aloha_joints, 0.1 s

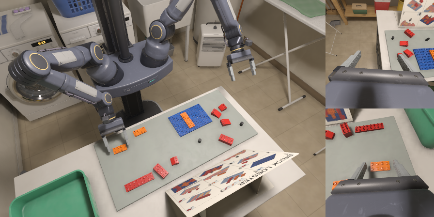R joints 31 46 17 138 13 -57 141, 439 -251 890, 73 -9 -68, -12 -99 0, 79. L joints 27 20 -26 113 84 38 46, 458 450 1003, 75 -13 -64, -18 -98 0, 110. Torso joints 578. Base. Camera 909 -254 1748, -52 27 -81, 49 87 -2
[0.470, 0.355, -0.445, 1.968, 1.471, 0.671, 0.802, 1.00, 0.535, 0.802, 0.291, 2.408, 0.226, -0.992, 2.454, 0.72, 0.578, 0.000, 0.000, 0.000]

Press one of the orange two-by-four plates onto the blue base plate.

[0.471, 0.355, -0.445, 1.969, 1.471, 0.672, 0.801, 1.00, 0.543, 0.845, 0.283, 2.383, 0.204, -1.007, 2.453, 0.72, 0.578, 0.000, 0.000, 0.000]
